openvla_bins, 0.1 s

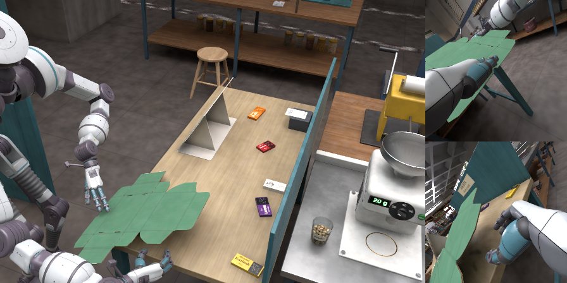R -217 432 1612, 8 -34 94, 99 9 -5, 59, tips 21 14 154, 30 96 155, 6 92 155. L -539 288 1970, 11 91 39, -48 -30 82, 35, tips 73 -128 92, 38 -177 119, 7 -189 127. Base. Camera 2135, 3 -80 -60

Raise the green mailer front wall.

128 127 129 128 128 128 109 128 129 128 128 127 128 128 127 128 128 122 124 128 128 128 73 128 128 128 128 128 128 127 128 128 128 128 128
